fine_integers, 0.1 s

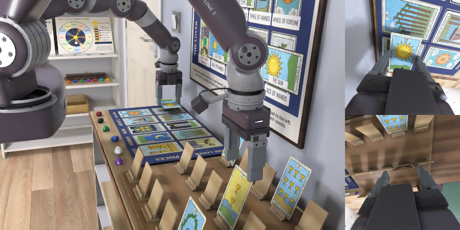R 458 -362 157, 6 0 -100, -1 -100 0, 79. L 560 370 55, -1 0 -100, -100 2 1, 70. Base. Camera 109 -901 481, 33 88 -34, 94 -34 2
45809,-36205,15747,-31366,171,-922,7859,56040,36962,5461,21982,-22374,-59,6959,0,0,0

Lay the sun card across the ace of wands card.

45955,-36305,13843,-31377,128,-891,7859,56177,36970,3537,21975,-22366,-74,6775,19,-5,3
